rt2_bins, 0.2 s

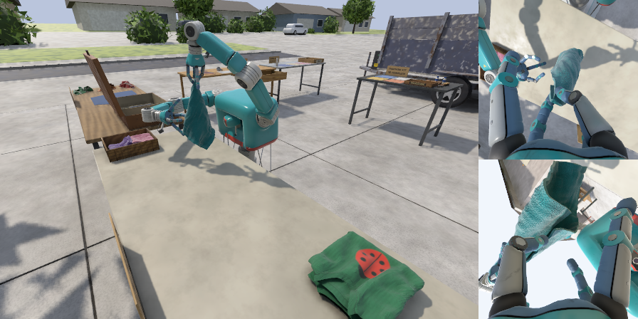R 469 48 246, -63 78 0, -78 -63 0, 45, tips 0 -29 123, 94 0 110, 0 29 123, -96 0 109. L 413 136 442, -1 -17 -98, -94 34 -5, 0, tips 0 2 124, 76 0 122, 0 -11 125, -83 0 119. Base. Camera 892 1174 640, -50 -72 -49, -82 58 -1

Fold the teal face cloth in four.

0 127 133 128 129 128 134 164 128 128 128 128 128 128 128 128 128 128 128 128 128 128 128 128 128 128 255 128 128 128 128 128 128 128 128 128 128 128 128 128 128 128
